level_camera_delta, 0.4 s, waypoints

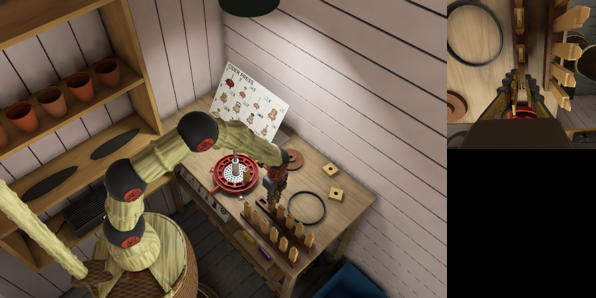R 136 1322 754, -1 100 0, -76 -1 -65, 13. Base. Camera 1442, -4 79 61, 100 5 0

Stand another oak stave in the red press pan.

R502449510500505500487
